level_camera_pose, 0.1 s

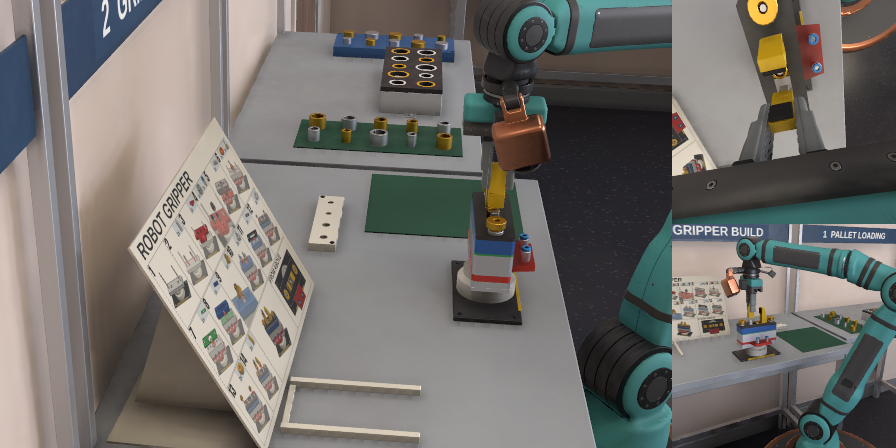R 248 601 1407, 0 100 1, 100 0 -8, 21. Camera 798, 1 43 90, 100 -3 0
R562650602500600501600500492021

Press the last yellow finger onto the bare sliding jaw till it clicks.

R562651602500600501600500492000
